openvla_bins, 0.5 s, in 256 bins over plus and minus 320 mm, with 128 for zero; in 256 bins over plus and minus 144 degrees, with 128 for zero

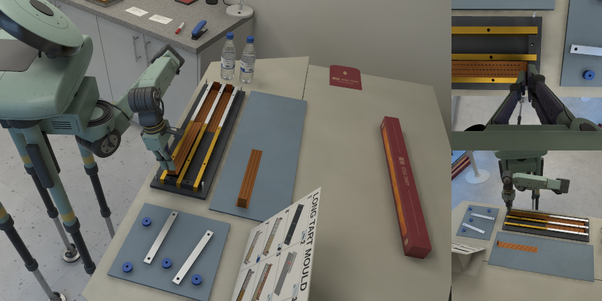R -181 43 1145, 17 74 65, -24 67 -70, 2. Base. Camera 933, 5 -72 -69

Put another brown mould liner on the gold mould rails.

128 131 131 128 128 128 0 128 128 128
